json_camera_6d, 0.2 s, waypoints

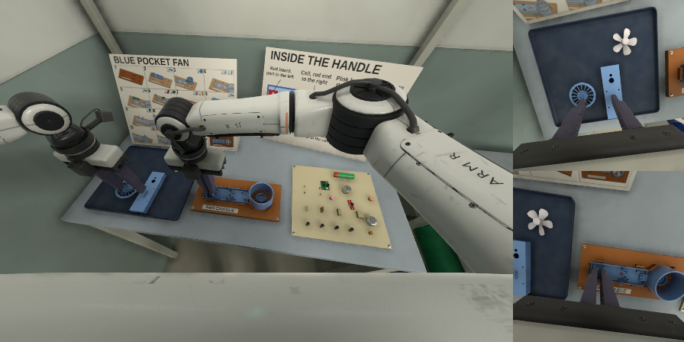R -143 55 525, 0 57 82, 99 11 -8, 8. L -383 47 516, 0 58 82, 99 12 -9, 62. Base. Head 0 55. Camera 495, 0 -57 -82
{"right": {"position": [-0.143, 0.055, 0.525], "rotation": [0.139, -0.810, 0.569, 0.990, 0.114, -0.080], "gripper": 0.008}, "left": {"position": [-0.383, 0.047, 0.516], "rotation": [0.151, -0.809, 0.569, 0.989, 0.122, -0.089], "gripper": 0.062}, "base": [0.000, 0.000, 0.000], "head": [0.000, 0.960]}

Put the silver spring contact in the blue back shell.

{"right": {"position": [-0.144, 0.056, 0.527], "rotation": [0.138, -0.809, 0.572, 0.990, 0.110, -0.084], "gripper": 0.008}, "left": {"position": [-0.383, 0.046, 0.516], "rotation": [0.151, -0.808, 0.569, 0.989, 0.122, -0.089], "gripper": 0.062}, "base": [0.000, 0.000, 0.000], "head": [-0.001, 0.959]}
